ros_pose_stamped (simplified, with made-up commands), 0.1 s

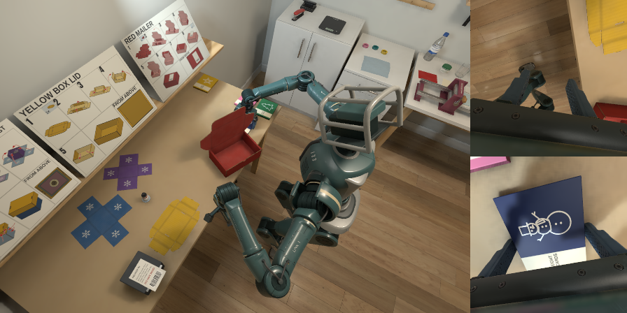R 534 -214 815, 1 -1 -100, -100 1 -1, 109. L 326 385 972, 0 1 -100, 87 -50 -1, 60. Base. Camera 168 716 1957, 22 -51 -83, -88 -48 6
right_pose: {position: {x: 0.5340, y: -0.2140, z: 0.8150}, orientation: {x: -0.703, y: 0.711, z: -0.005, w: 0.001}}
right_gripper: {position: 0.1094}
left_pose: {position: {x: 0.3259, y: 0.3853, z: 0.9723}, orientation: {x: -0.866, y: -0.499, z: -0.002, w: 0.005}}
left_gripper: {position: 0.0599}
base: {forward: 0.0000, left: 0.0000, turn_left: 0.000}

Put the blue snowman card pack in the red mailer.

right_pose: {position: {x: 0.5342, y: -0.2139, z: 0.8150}, orientation: {x: -0.703, y: 0.711, z: -0.002, w: -0.002}}
right_gripper: {position: 0.1062}
base: {forward: 0.0001, left: 0.0000, turn_left: 0.000}
